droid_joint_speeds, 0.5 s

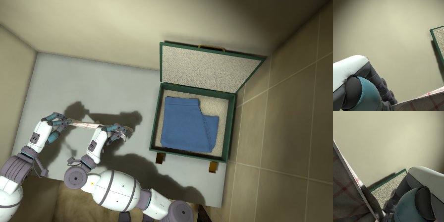R joints 50 14 -58 103 -37 -109 42, 703 -66 316, 31 -65 -69, 84 -15 53, 0, tips 20 48 154, 30 65 156, 5 61 155. L joints 34 43 -30 108 38 -35 32, 747 170 312, 44 -43 -79, -83 14 -55, 0, tips 18 -54 153, 31 -61 154, 5 -62 154. Torso joints 568. Base. Camera 629 -265 1330, 15 0 -99, -2 -100 0

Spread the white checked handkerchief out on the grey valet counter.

[-0.03, -0.01, -0.02, -0.21, -0.02, 0.16, 0.16, 1.00, 0.000, 0.000, 0.000, 0.000, 0.000, 0.000, 0.000, 0.000, 0.000, 0.05, -0.07, -0.10, -0.22, 0.04, 0.17, -0.12, 1.00, 0.000, 0.000, 0.000, 0.000, 0.000, 0.000, 0.000, 0.000, 0.000, 0.000, 0.000, 0.000, 0.000]
